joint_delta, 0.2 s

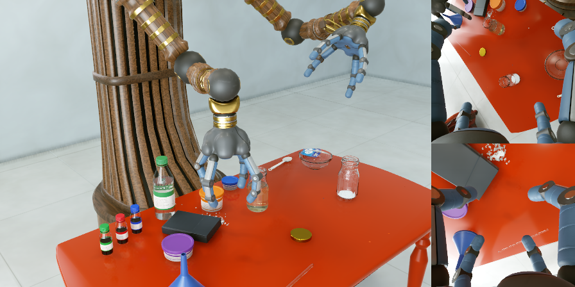R joints -56 37 80 95 -36 -95 -45, 665 -217 147, 8 -2 -100, 96 28 7, 115, tips 0 -68 179, 66 0 179, 0 66 179, -66 0 179. L joints 75 47 -73 105 90 -97 17, 594 300 364, 0 -67 -75, -99 12 -10, 195, tips 0 110 179, 110 0 179, 0 -110 179, -110 0 179. Torso joints 216. Camera 1439 -895 689, -72 59 -37, 64 77 -2

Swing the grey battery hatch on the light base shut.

R485510540516480492600531t500483500i518500500m500518500r482500500 L488466520461546514470500
